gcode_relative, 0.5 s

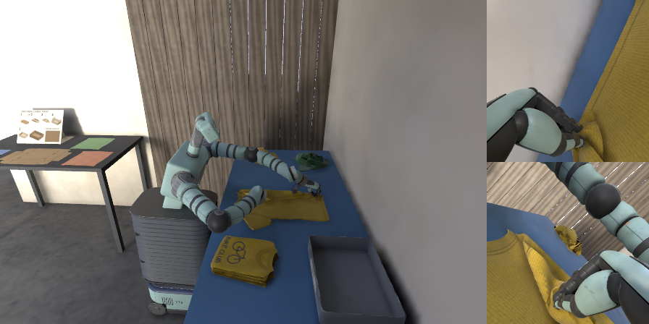R 474 -47 32, 1 44 -90, 2 90 44, 0, tips 11 34 104, 17 35 103, 3 40 106. L 793 6 30, 26 32 -91, -96 11 -24, 0, tips 14 -31 105, 18 -42 106, 4 -40 104. Base. Camera 542 -1346 848, -10 90 -42, 99 10 -2

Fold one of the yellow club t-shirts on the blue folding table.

T1 G91 G1 X0.4 Y5.2 Z18.2
T2 G91 G1 X-0.4 Y9.8 Z14.0
